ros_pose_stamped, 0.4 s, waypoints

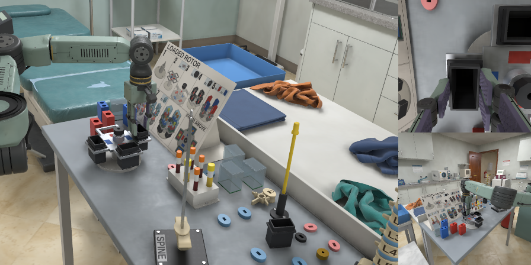R 650 256 107, 0 0 -100, -100 -8 0, 33. Base. Camera 165 -917 788, 45 75 -48, 88 -47 8
pose: {position: {x: 0.6500, y: 0.2557, z: 0.1066}, orientation: {x: -0.733, y: 0.680, z: 0.000, w: 0.003}}
gripper: {position: 0.0332}
base: {forward: 0.0000, left: 0.0000, turn_left: 0.000}

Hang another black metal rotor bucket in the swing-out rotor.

pose: {position: {x: 0.6499, y: 0.2559, z: 0.0985}, orientation: {x: -0.733, y: 0.680, z: 0.000, w: 0.003}}
gripper: {position: 0.0258}
base: {forward: -0.0004, left: -0.0003, turn_left: 0.000}
